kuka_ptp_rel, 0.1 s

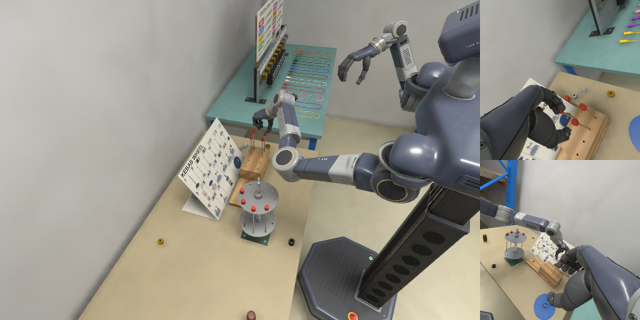R joints 85 67 -34 109 116 -102 -1, 332 -292 1232, 0 42 -91, 79 55 26, 50, tips 15 14 124, 21 80 125, 4 79 126, -12 80 122, -28 82 109. L joints -4 70 -67 58 36 -70 44, 621 -92 1000, 0 0 -100, -97 26 0, 32, tips 15 -23 124, 24 -70 125, 7 -70 125, -10 -40 66, -22 -39 59. Torso joints 645. Base. Camera 165 760 1753, 41 -58 -71, -84 -55 -4

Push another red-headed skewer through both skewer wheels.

R: GRIP(49.8)
L: PTP_REL {A1 -0.06, A2 -0.48, A3 -0.11, A4 -0.46, A5 -0.30, A6 0.69, A7 -0.07}
L: GRIP(31.3)
